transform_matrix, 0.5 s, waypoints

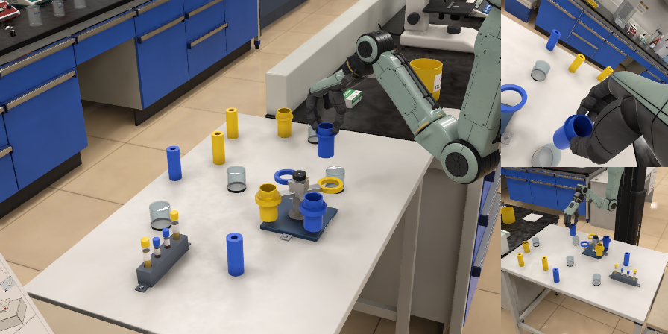R 537 27 1012, 0 -1 -100, 99 12 0, 34, tips 19 29 148, 31 82 150, 8 82 150, -13 52 68. Base. Camera -586 1250 1755, 68 -58 -46, -66 -75 -3
matrix: -0.124 0.992 -0.002 0.537 0.992 0.124 -0.007 0.027 -0.007 -0.003 -1.000 1.012; gripper: 0.034; thumb: 0.019 0.029 0.148; index: 0.031 0.082 0.150; middle: 0.008 0.082 0.150; ring: -0.013 0.052 0.068
base: 0.000 0.000 0.000

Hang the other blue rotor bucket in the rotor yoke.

matrix: -0.334 0.942 -0.005 0.538 0.942 0.334 -0.001 0.166 0.001 -0.005 -1.000 1.021; gripper: 0.020; thumb: 0.023 0.062 0.137; index: 0.029 0.065 0.145; middle: 0.007 0.065 0.143
